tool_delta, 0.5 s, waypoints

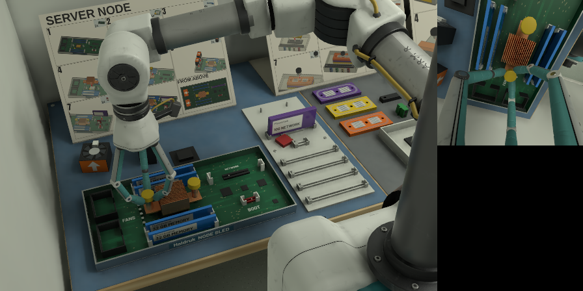R -153 671 615, 0 100 -1, 14 -1 -99, 19, tips 0 -16 198, 16 5 199, -11 11 199. Camera 1575, -1 66 75, 100 2 0

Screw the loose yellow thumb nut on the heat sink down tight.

R500500499500500509507t500525491i460493483m526469482
